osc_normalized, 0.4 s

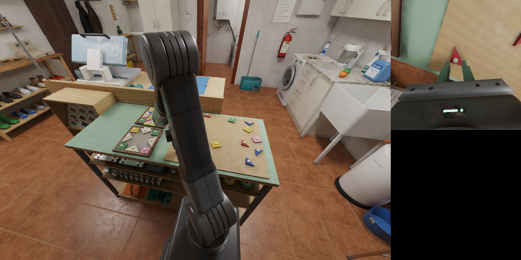R 415 222 61, 0 0 -100, 50 -87 0, 28. Base. Head 11 42. Camera -87 18 666, 73 15 -67, 20 -98 0

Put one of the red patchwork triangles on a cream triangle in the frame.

[-0.006, 0.004, -0.102, 0.000, 0.000, 0.000, 0.49, 0.000, 0.000, 0.000, 0.000, 0.000]
